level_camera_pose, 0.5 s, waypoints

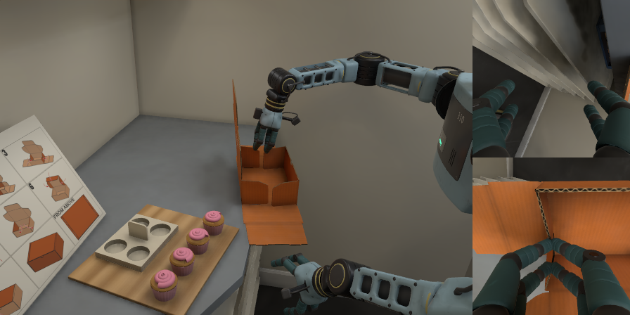R 97 522 1122, -22 98 0, 5 1 -100, 0, tips 17 -4 130, 19 5 130, -19 4 130, -19 -5 131. L 143 669 682, -40 68 62, -27 -73 63, 93, tips 18 54 131, 19 -55 131, -19 -55 131, -19 54 131. Base. Camera 1463, 1 45 89, 100 -3 0
R524631531478598500505501400000t500500500i500500500m500500500r500500500 L536667420460568562473427563093t500500500i500500500m500500500r500500500 B500500500

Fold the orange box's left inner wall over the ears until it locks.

R524633531480598500505501400000t501502499i500493497m500494497r500508497 L533664428460569561472428563093t500500501i500501500
